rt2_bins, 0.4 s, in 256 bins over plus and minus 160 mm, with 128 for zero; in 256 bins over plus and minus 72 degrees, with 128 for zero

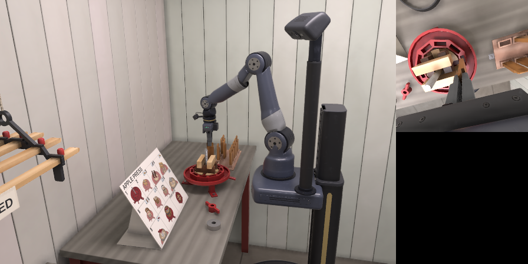R 422 -122 211, 0 0 -100, -1 -100 0, 5. Base. Camera 19 1513 817, 26 -92 -31, -96 -26 -3

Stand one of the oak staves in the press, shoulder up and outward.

0 128 129 127 128 128 128 255 128 128 128
